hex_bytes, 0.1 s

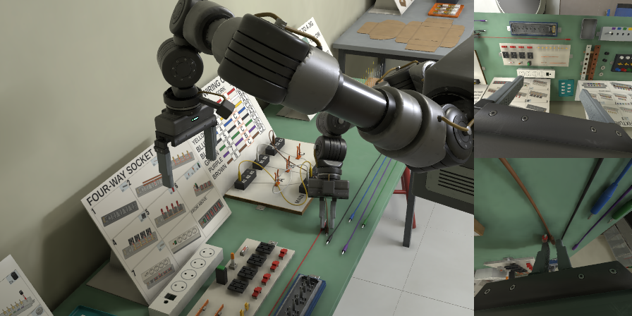R 199 975 1345, -10 76 -64, 99 0 -16, 14. L -116 568 983, 0 100 0, -62 0 -78, 110. Base. Camera 998, -2 49 87, 100 5 0

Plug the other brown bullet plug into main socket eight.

8068008067F98047F7FF3800800800800800800000800800800
